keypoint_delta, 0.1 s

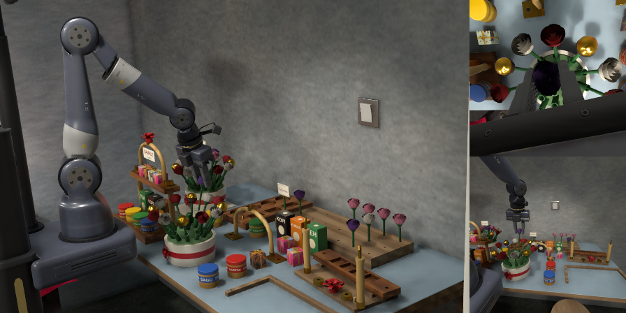R -128 510 1711, 16 95 25, 68 7 -73, 27. Base. Camera 1557, -2 25 97, 100 7 0

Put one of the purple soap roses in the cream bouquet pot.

R498505500504501495497500503 B500500500
